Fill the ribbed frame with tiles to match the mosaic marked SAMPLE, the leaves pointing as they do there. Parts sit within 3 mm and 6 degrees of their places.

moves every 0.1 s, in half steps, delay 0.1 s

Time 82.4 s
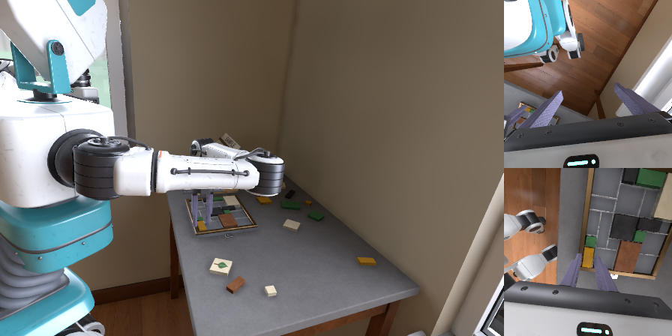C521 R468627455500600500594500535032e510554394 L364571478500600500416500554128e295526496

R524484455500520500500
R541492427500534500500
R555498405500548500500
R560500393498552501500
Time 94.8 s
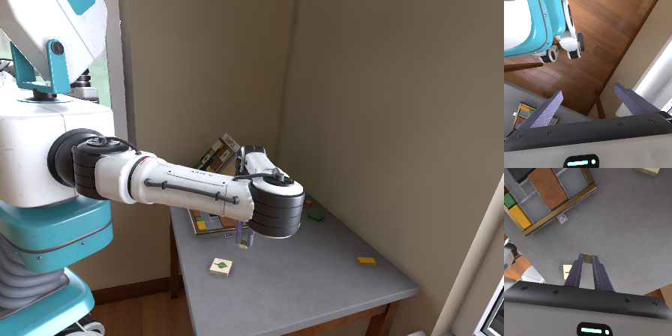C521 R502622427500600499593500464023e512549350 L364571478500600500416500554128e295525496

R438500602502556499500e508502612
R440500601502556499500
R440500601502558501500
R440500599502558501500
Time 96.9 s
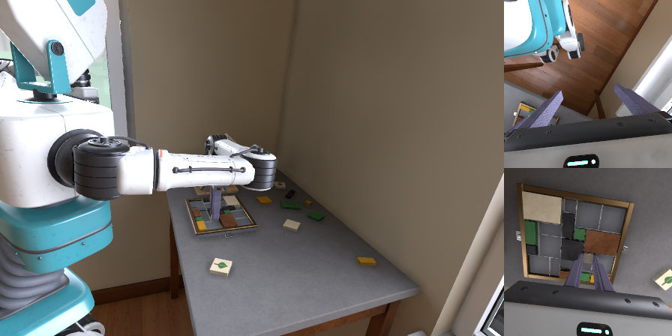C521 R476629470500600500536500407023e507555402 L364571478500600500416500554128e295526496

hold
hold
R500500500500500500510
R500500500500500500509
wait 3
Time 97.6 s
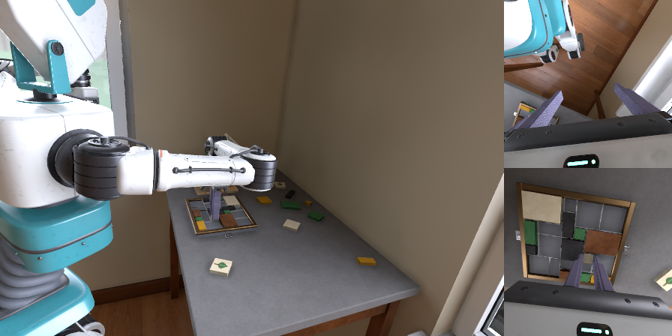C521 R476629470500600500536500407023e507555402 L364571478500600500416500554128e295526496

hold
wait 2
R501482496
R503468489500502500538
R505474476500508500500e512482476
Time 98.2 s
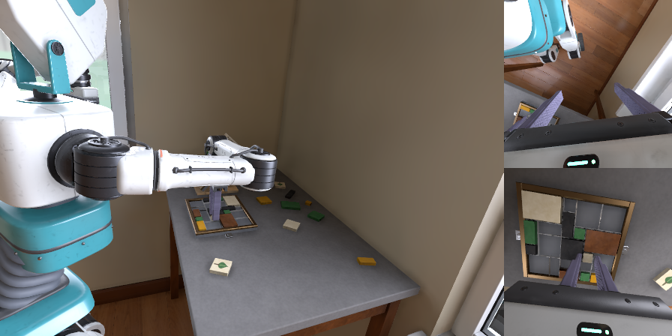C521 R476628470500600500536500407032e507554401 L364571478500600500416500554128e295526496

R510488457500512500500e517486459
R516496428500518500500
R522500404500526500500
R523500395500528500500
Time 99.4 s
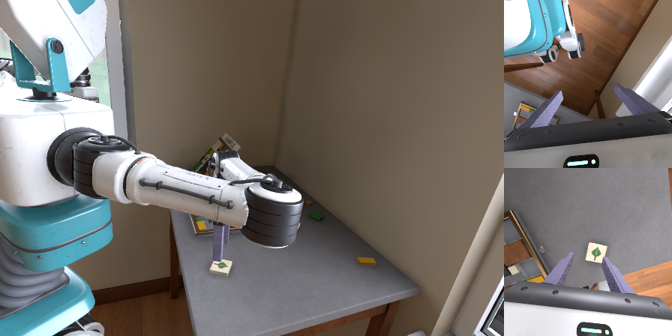C521 R488625415500600501485501401070e510550343 L364570478500600500416500554128e295525496

R503514491498502501500
R501508498
hold
hold
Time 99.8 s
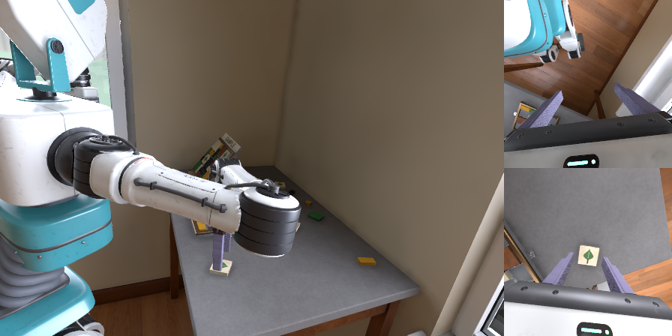C521 R489628411500600500482500402070e509550339 L364571478500600500416500554128e295525496

R501514498
R503528495500502500500
R501528498
R500518500
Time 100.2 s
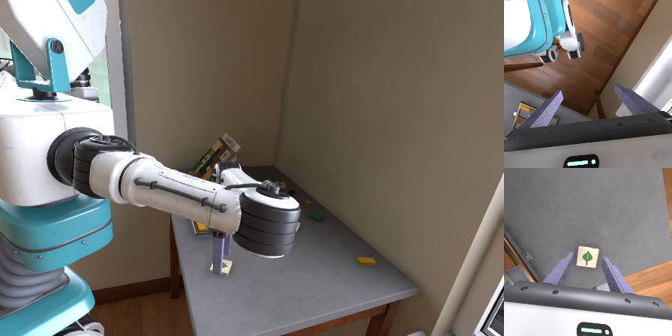C521 R489630411500600500482500402070e509550339 L364571478500600500416500554128e295525496

R500508500
hold
hold
R500500500500500500472
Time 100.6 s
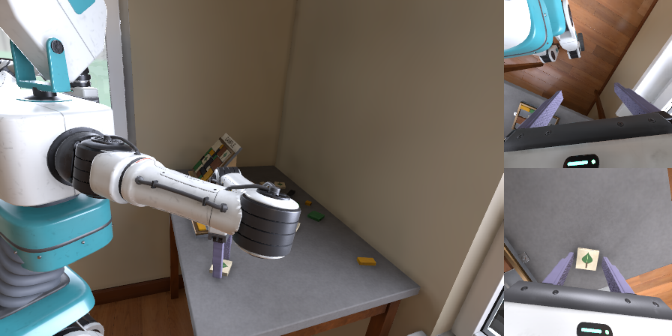C521 R489633410500600500481500402070e509551339 L364570478500600500416500554128e295525496

hold
R500502500
hold
R500500500
hold
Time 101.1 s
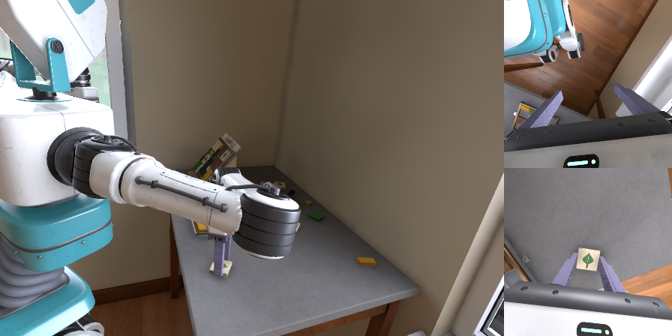C521 R489633410500600500481500402051e509551339 L364570478500600500416500554128e295525496

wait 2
R499482502500498500500
R498466509500494500500
R494460523500484500500
R491462540500472500500
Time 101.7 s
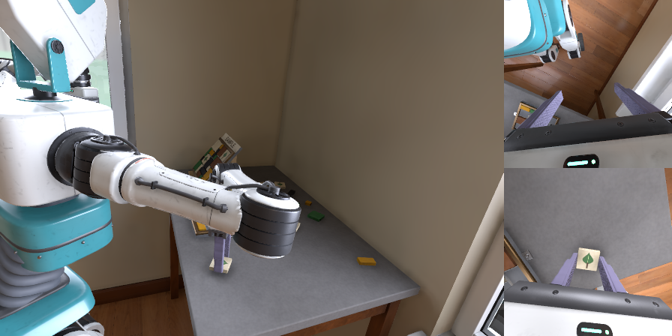C521 R489630411500600500483500401051e509550340 L364570478500600500416500554128e295525496

R488470564499454498500
R482478587499438498500e526498601
R478488596500432500500e520496609
R480496595500432500500e509498608
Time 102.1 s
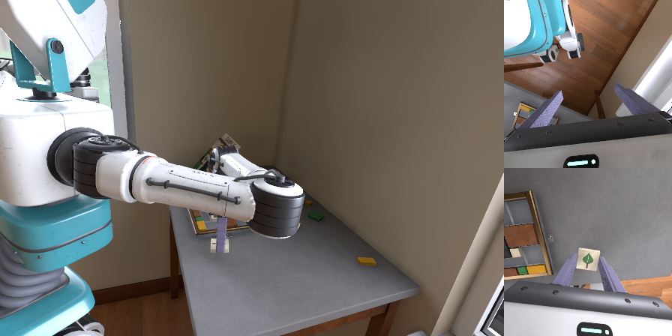C521 R486623425500600500517500401051e513550355 L364571478500600500416500554128e295525496

R480498594500432500500
R480498594502432501500
R480500594502432501500
R480500595502430499500
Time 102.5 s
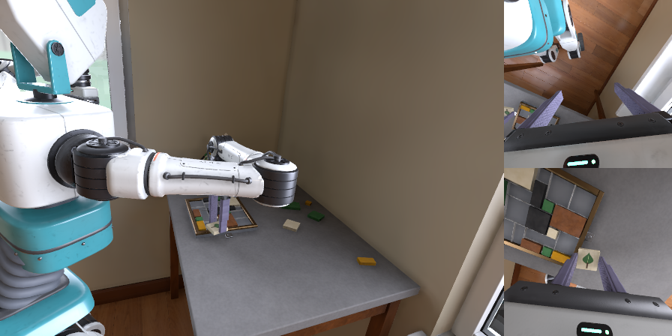C521 R482622443500600499560499420051e514550379 L364570478500600500416500554128e295526496

R480500595502430499500
R480500595502432499500
R480500594502432499500
R480500594502432499500
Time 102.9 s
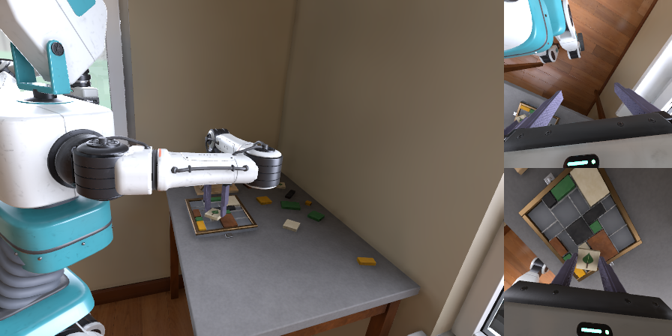C521 R477622467500600499595500467051e508551400 L364570478500600500416500554128e295526496

R480500595502432499500
R481502591502434499500
R485508571502448499500
R493516548502464499500
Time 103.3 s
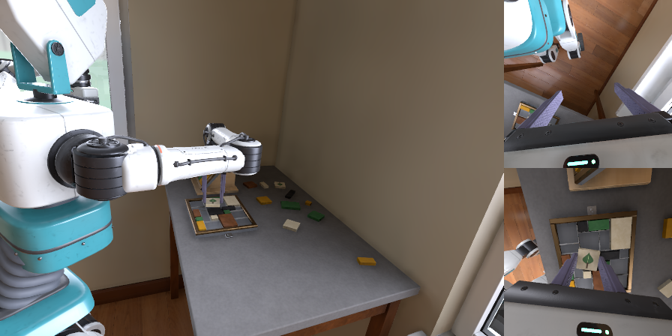C521 R472623488500600499598500519051e497552418 L364571478500600500416500554128e295526496

R499516525502482499500
R501510510502494501500
R501506502
R500504500500500500500
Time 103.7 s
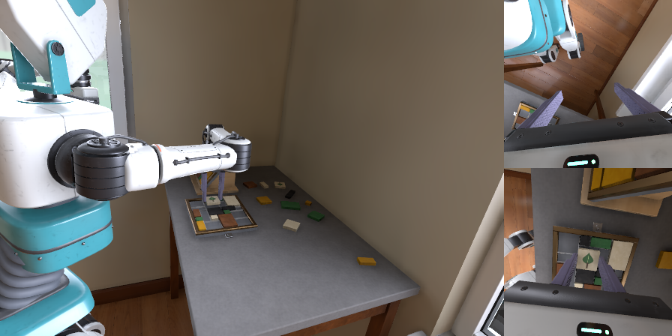C521 R471625495500600500594500535051e492553423 L364571478500600500416500554128e295526496

hold
hold
hold
R500508500
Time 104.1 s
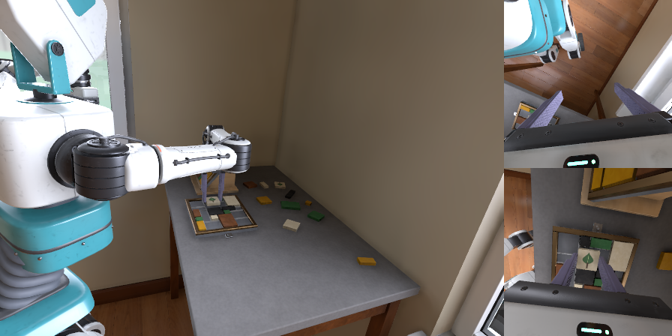C521 R471626495500600500593500536051e492553423 L364571478500600500416500554128e295526496

R500518500
R499522498
R500520500
R500512500
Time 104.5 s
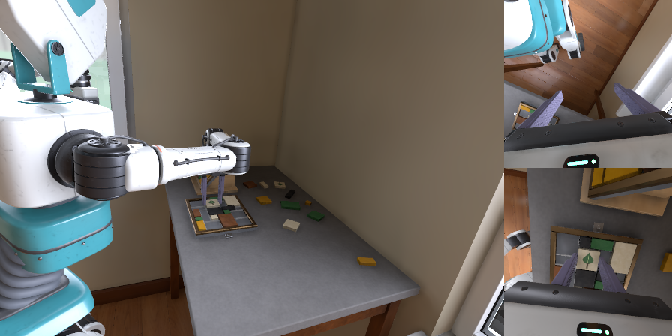C521 R471629495500600500593500536051e492555423 L364571478500600500416500554128e295526496

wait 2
R498502501500500500510
R498502501500500500509
hold
R499500498
hold
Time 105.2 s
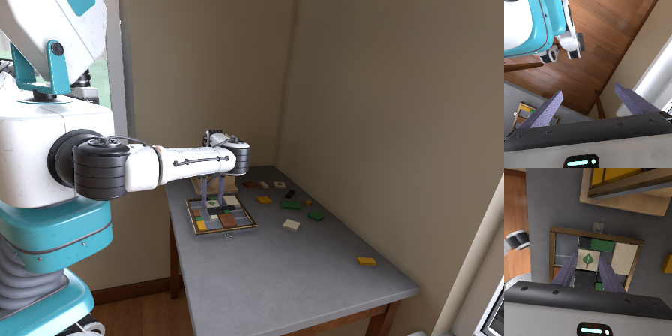C521 R471631495500600500593500536060e491556423 L364571478500600500416500554128e295526496

hold
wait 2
R498482501
R494466502
R484462501
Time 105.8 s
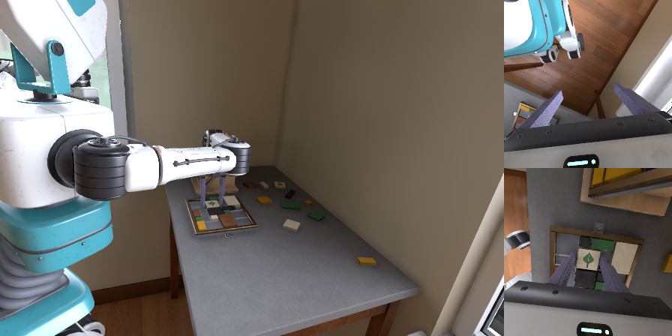C521 R471630495500600500593500536060e492555423 L364571478500600500416500554128e295526496

R471464500
R451456504
R435444505
R428438502
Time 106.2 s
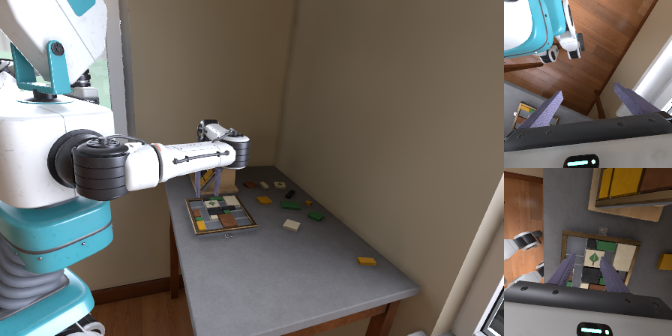C521 R464620495500600500593500536060e490551425 L364570478500600500416500554128e295526496

R432440501
R446452501
R463468502
R482486501
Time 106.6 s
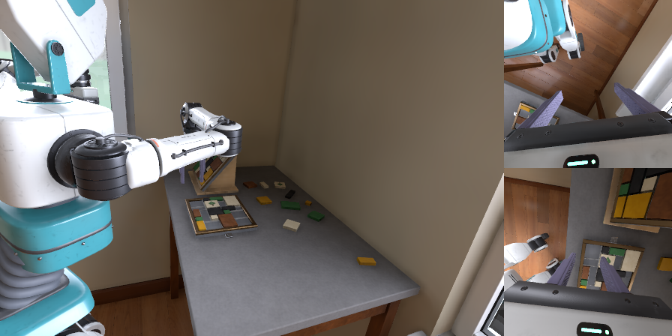C521 R450607496500600500593500536060e485544429 L364571478500600500416500554128e295526496

hold
hold
hold
hold
B504500504
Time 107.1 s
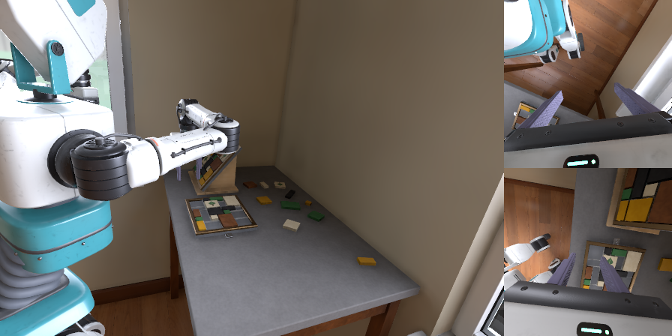C521 R447606496500600500593500536060e484543430 L364571478500600500416500554128e295526496

B515500515
B529501531
R500502506 B542502546
L499502504 B552503557
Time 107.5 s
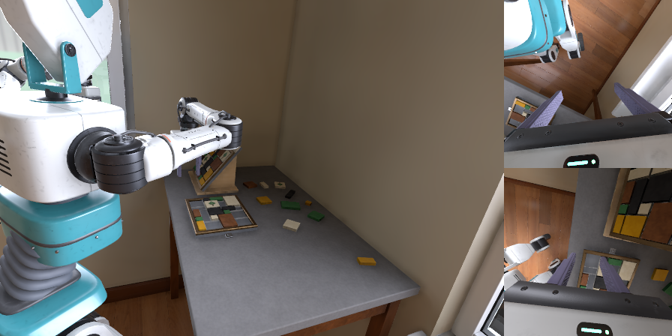C521 R445605507500600500591500542060e485543441 L363570484500600500413500549128e293526498

B557503562
B556503561
B551502556
B542502546
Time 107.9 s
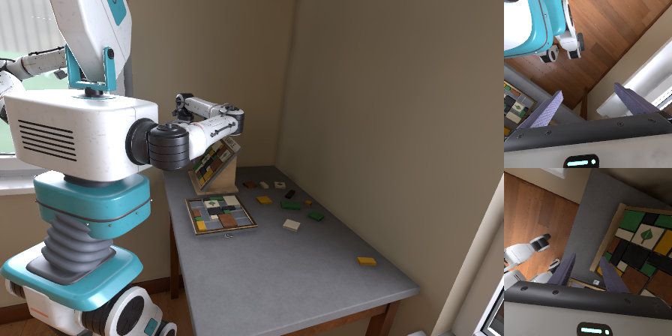C521 R433606540500600500581500558060e485543481 L357571502500600500405500531128e286526501

B529501533
B514501517
R502498494 L502498496
hold
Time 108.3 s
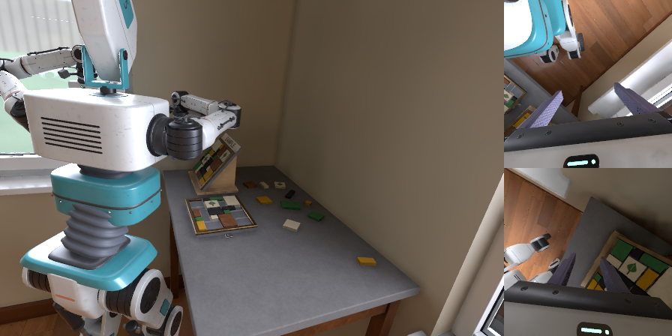C521 R426606554500600499576500565060e481543504 L353571509500600500403500523128e282526503

hold
hold
hold
hold
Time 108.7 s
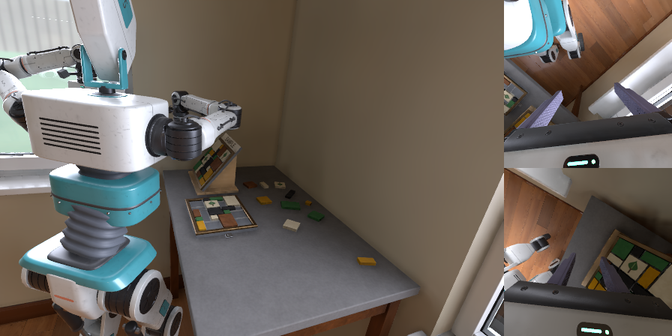C521 R426606552500600500576500565060e482543503 L354570508500600500403500523128e282526503

R500498500500500500510
R500486500
R500470500
R500454500
R500438500
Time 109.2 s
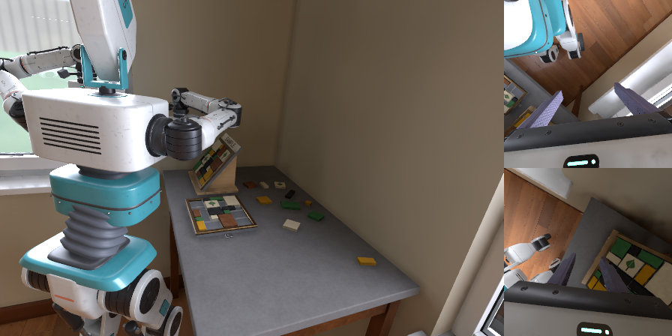C521 R426601553500600500576500565067e482542503 L354570508500600500403500523128e282526503

R500420500
R500410500
R506418500500504500500
R516432501500510500500e499458490
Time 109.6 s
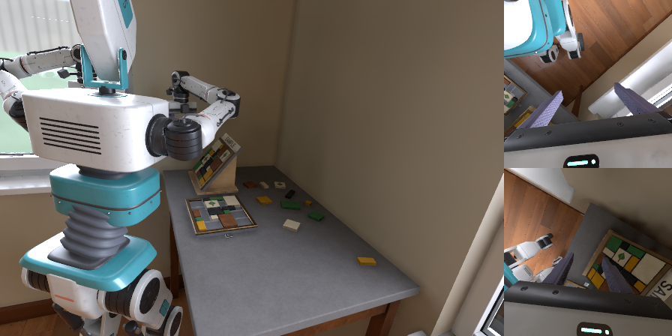C521 R426583553500600500576500564070e480533502 L354570508500600500403500523128e282526503

R532450502500518500500e511456485
R548466504500528500500
R568482505500540500500
R584494506500550500500
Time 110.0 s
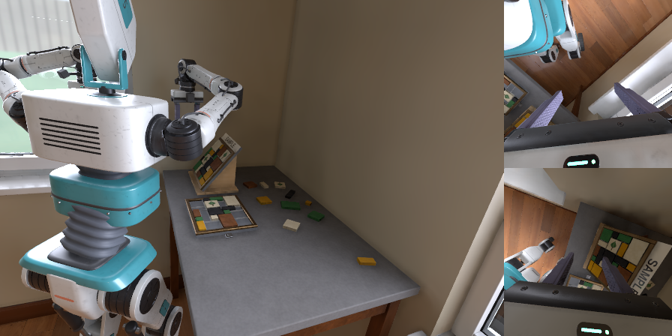C521 R435573553500600500587500550070e482525499 L354570508500600500403500523128e282526503

R596500507500556500500
R604502507498560500500
R608500508498564500500
R610500508500564498500
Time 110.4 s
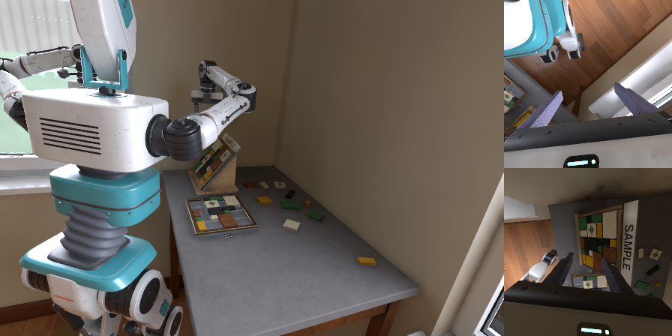C521 R456573555499600500600501508070e494525494 L354570508500600500403500523128e282526503

R608500508500564498500
R608500508500564500500
R608500508500564500500
R606500507500562498500
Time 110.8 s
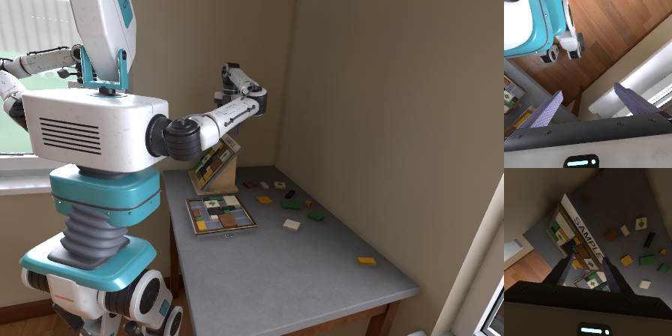C521 R481573556499600500591501459070e503526489 L354570508500600500403500523128e282526503

R598500507500558498500
R588504507500552498500
R572514506500542498500
R556528503500532498500
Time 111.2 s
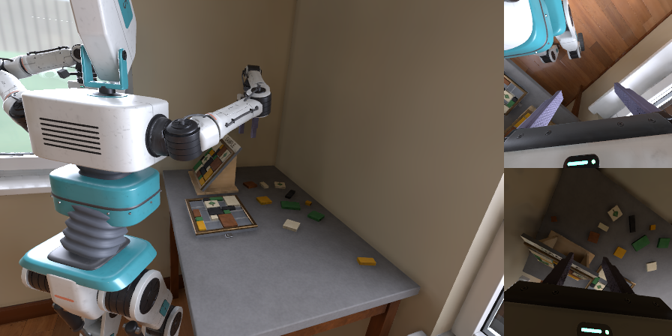C521 R502574558499600500565500424070e506527486 L354570508500600500403500523128e282526503

R536546502500520498500
R520560503502512500500
R508578502
R502590500
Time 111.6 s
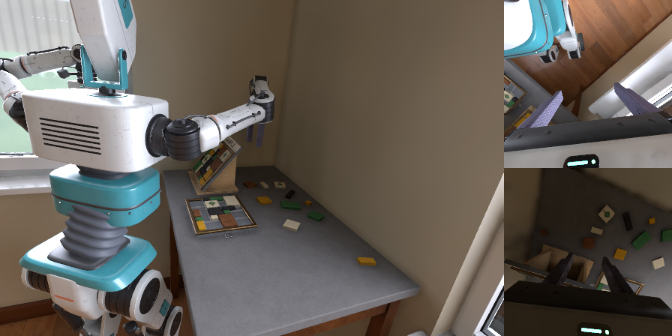C521 R509585558499600500554500416070e509531485 L354570508500600500403500523128e282526503

R500594500
R500594500
R498596500500500500500
R500594500
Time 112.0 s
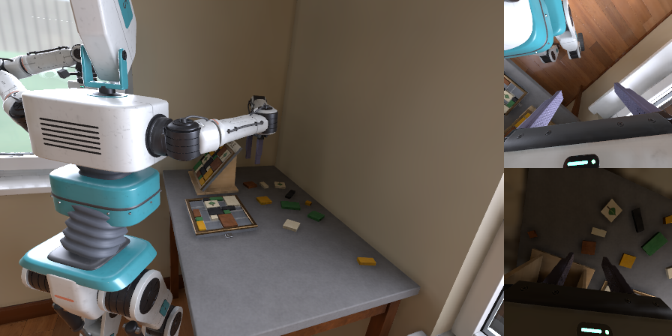C521 R509606558500600500554500416070e513541484 L354570508500600500403500523128e282526503

R500580500
R500566500
R500550500
R500536500
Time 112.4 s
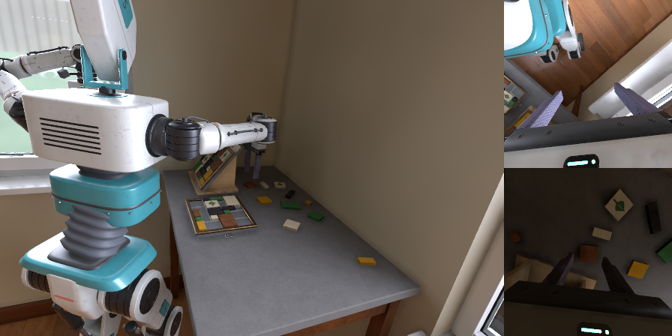C521 R509622558500600500554500416070e514549484 L354570508500600500403500523128e282526503

R500522500
R500514500
R500506500
hold
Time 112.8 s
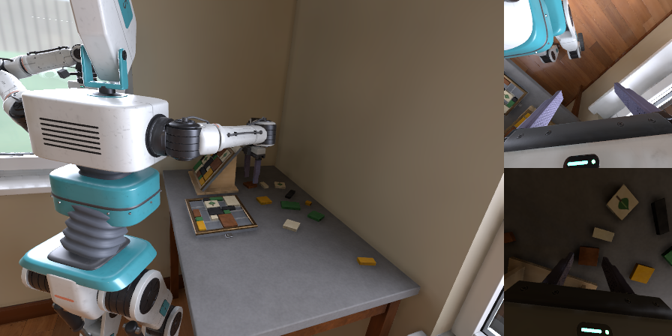C521 R509628558500600500554500416070e513552484 L354570508500600500403500523128e282526503

hold
R500512500500498500500
R500524498500496500500
R500524498
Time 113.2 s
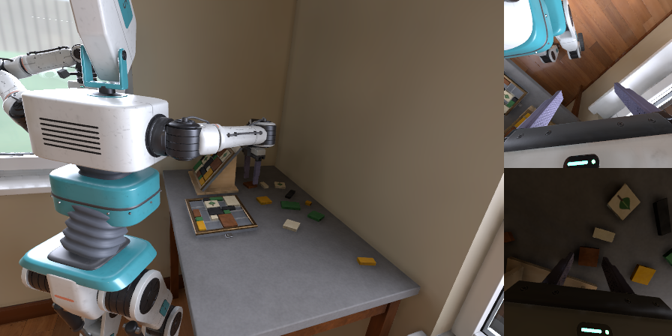C521 R509630558500600500555500416070e513552484 L354570508500600500403500523128e282526503

R500518498
R500510500
hold
hold
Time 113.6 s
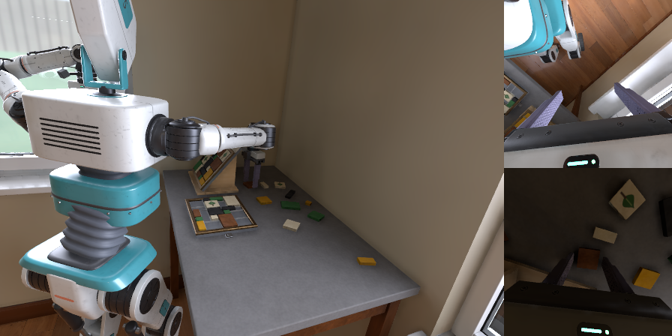C521 R509633558500600500555500417070e513554484 L354570508500600500403500523128e282526503

R500500500500498500472
hold
hold
hold
hold
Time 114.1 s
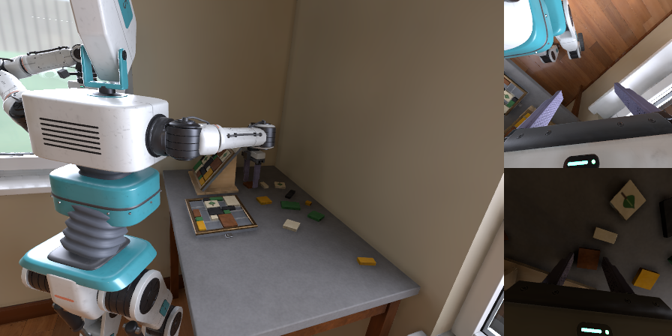C521 R509633558500600500556500417065e513554484 L354570508500600500403500523128e282526503

hold
hold
hold
R502482496500502500490
R505466490
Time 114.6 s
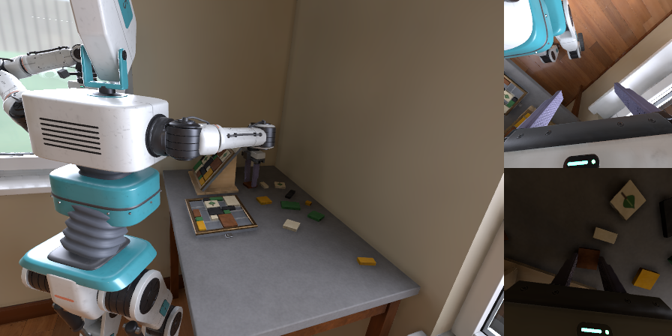C521 R509633558500600500556500417051e513554484 L354570508500600500403500523128e282526503

R509460474500502500500
R514462453500504500500
R524468421500506500500
R526476393498508500500
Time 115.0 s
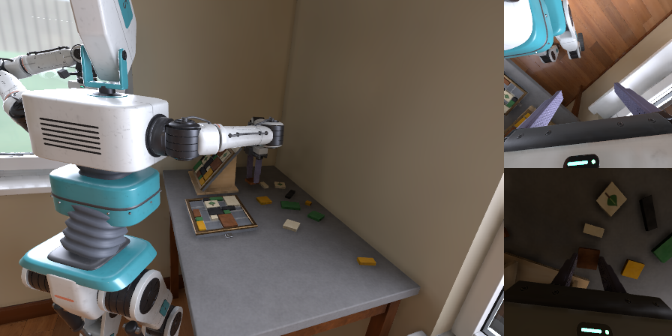C521 R511624550500600501554500416051e519550478 L354571509500600500403500523128e282526503

R518486381498510502500
R508496380498510502500
R496500380498510502500
R484502379498510502500
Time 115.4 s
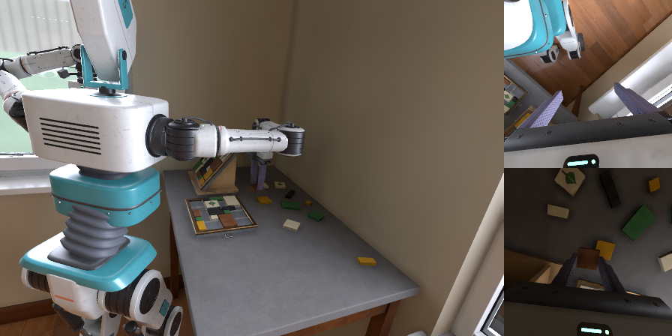C521 R515622524501600501547500412051e532549454 L354570508500600500403500523128e282526503

R470502380498510502500
R460500384498510502500
R450500389498510500500
R443502397498510500500
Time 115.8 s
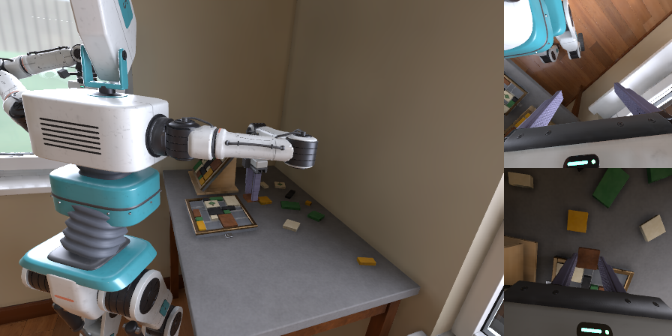C521 R508622498500600501540501408051e536549431 L354570508500600500403500523128e282526503

R450510421496508502500
R465516450
R479516475498502502500
R493512490
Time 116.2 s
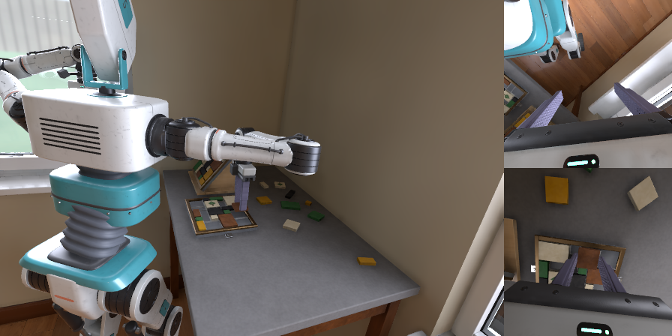C521 R498624483500600500536500407051e535549419 L354570508500600500403500523128e282526503

R498506498
R500504500
hold
R500502500
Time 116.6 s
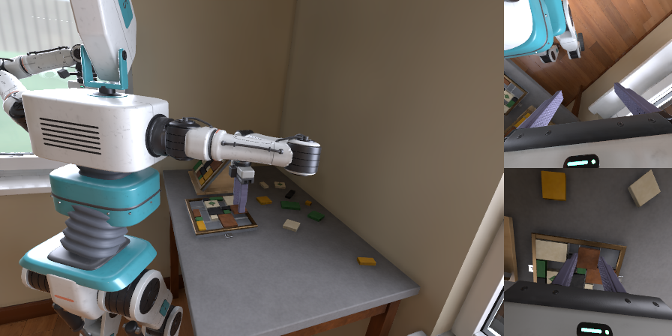C521 R498626482500600500536500407051e535549418 L354570508500600500403500523128e282526503

hold
hold
hold
R502508498
R504516498
